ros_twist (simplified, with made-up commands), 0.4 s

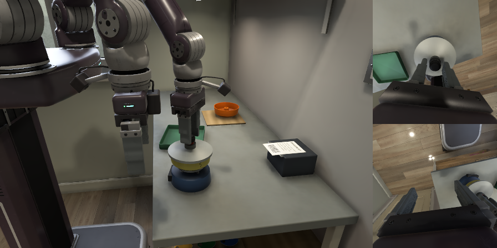R 302 -323 207, 0 0 -100, 0 100 0, 94. L 413 -152 147, 1 0 -100, -53 -85 0, 39. Base. Camera 363 -721 437, 7 91 -41, 100 -8 -2

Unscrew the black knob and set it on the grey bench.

right_twist: {linear: {x: 0.000, y: 0.000, z: 0.000}, angular: {x: 0.00, y: 0.00, z: 0.00}}
right_gripper: {position: 0.094}
left_twist: {linear: {x: -0.001, y: 0.000, z: 0.000}, angular: {x: 0.00, y: 0.00, z: -0.02}}
left_gripper: {position: 0.001}
cmd_vel: {linear: {x: 0.000, y: 0.000}, angular: {z: 0.000}}
